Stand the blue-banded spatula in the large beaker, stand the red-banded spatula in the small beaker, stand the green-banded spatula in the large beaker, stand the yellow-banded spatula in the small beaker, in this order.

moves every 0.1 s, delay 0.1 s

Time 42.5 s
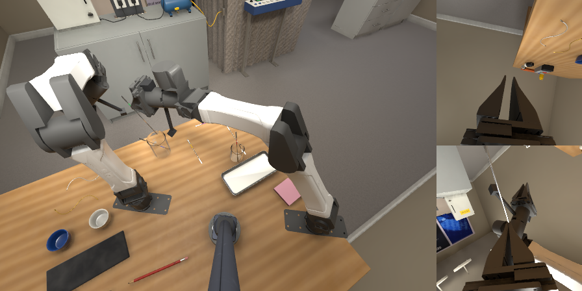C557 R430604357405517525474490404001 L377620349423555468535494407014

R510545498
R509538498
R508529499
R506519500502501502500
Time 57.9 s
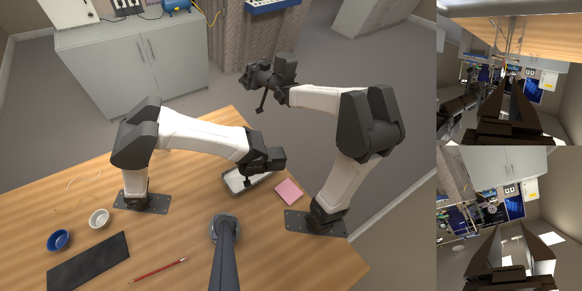C557 R526614409440518578420490440040 L513632340489546588401493491014

L500495499
L501497499
hold
L501497499501500499540
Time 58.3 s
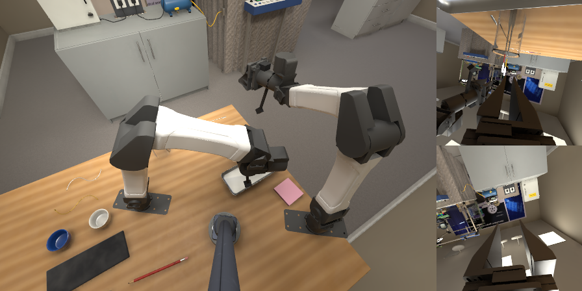C557 R526614409440518578420490440040 L513631340489547588401492491014

L501495496501500499540
L502492493501500499537
L502487486500500500500
L503484481
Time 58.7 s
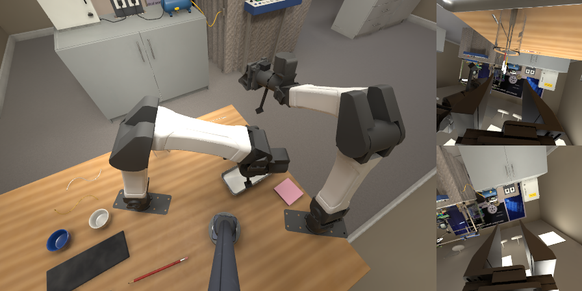C557 R526614409440518578420490440040 L513628338489546588401493491059

L503486481
L502490485
L501494491
hold
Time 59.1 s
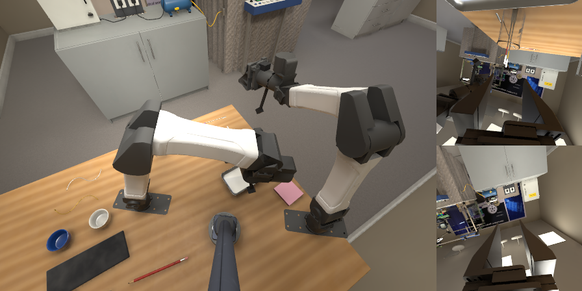C557 R526614409440518578420490440040 L514624333489546588401493491059

hold
hold
hold
hold
